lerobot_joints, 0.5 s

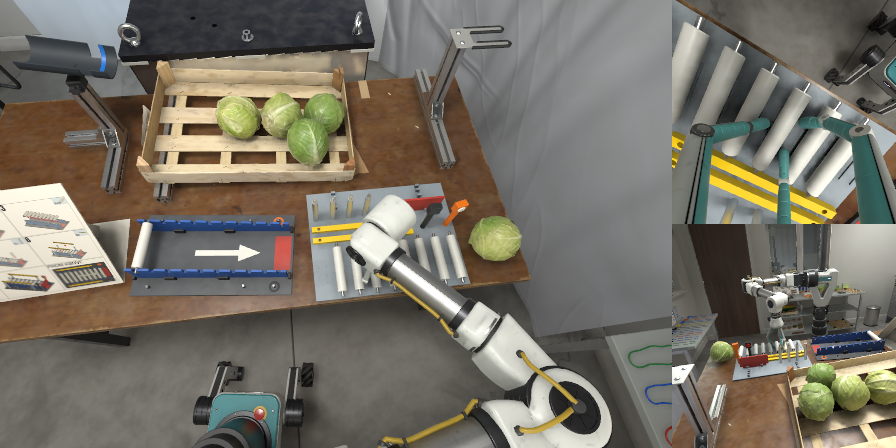R joints 102 76 -105 124 84 -80 -50, 491 -376 25, 0 0 -100, -15 99 0, 47, tips 0 -29 199, 26 15 199, -26 15 199. Torso joints 252. Base. Camera 227 -263 868, 41 -2 -91, 3 -100 3
{"j1.pos": 101.5, "j2.pos": 75.9, "j3.pos": -104.9, "j4.pos": 124.0, "j5.pos": 84.4, "j6.pos": -80.5, "j7.pos": -50.0, "grip.pos": 27, "thumb_x.pos": 0.0, "thumb_y.pos": -29.3, "thumb_z.pos": 199.2, "index_x.pos": 26.0, "index_y.pos": 14.7, "index_z.pos": 199.3, "middle_x.pos": -25.9, "middle_y.pos": 14.8, "middle_z.pos": 199.1, "t1.pos": 252.4, "forward.pos": 0.0, "left.pos": 0.0, "turn_left.pos": 0.0}

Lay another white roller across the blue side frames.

{"j1.pos": 101.5, "j2.pos": 75.9, "j3.pos": -105.0, "j4.pos": 124.0, "j5.pos": 84.4, "j6.pos": -80.5, "j7.pos": -50.0, "grip.pos": 13, "thumb_x.pos": 0.0, "thumb_y.pos": -19.1, "thumb_z.pos": 197.3, "index_x.pos": 14.2, "index_y.pos": 7.7, "index_z.pos": 197.0, "middle_x.pos": -14.5, "middle_y.pos": 8.0, "middle_z.pos": 196.8, "t1.pos": 252.4, "forward.pos": 0.0, "left.pos": 0.0, "turn_left.pos": 0.0}
